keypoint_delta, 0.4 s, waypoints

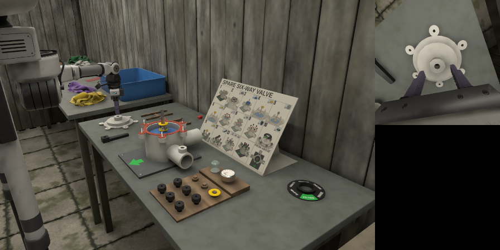R -392 469 1450, 0 100 0, -23 0 97, 62. Base. Camera 1310, -1 37 93, 100 3 0

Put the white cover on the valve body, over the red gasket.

R498540499502501501502500501 B500500500
